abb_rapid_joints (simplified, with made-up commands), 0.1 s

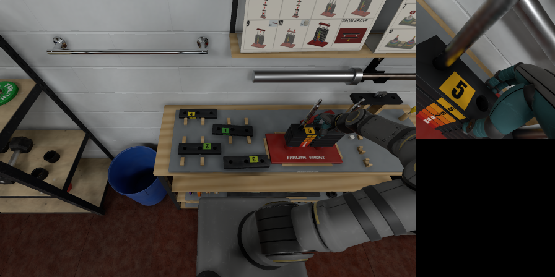R joints 87 44 52 105 -21 17 -33, 452 -287 168, 1 -3 -100, 100 -4 1, 47, tips 13 10 105, 18 68 105, 4 71 105. Torso joints 589. Base. Head 0 57. Camera 11 156 788, 54 0 -84, 0 -100 0
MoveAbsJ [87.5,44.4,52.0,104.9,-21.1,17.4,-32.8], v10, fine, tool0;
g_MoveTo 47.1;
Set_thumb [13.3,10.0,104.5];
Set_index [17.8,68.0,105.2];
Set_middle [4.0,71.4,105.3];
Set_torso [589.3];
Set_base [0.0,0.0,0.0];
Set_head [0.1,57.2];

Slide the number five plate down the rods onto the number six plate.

MoveAbsJ [87.6,44.5,52.0,104.9,-21.1,17.3,-32.9], v30, fine, tool0;
g_MoveTo 32.2;
Set_thumb [16.6,51.1,90.4];
Set_index [17.2,42.0,98.5];
Set_middle [3.5,52.9,101.2];
Set_base [0.0,0.1,0.0];
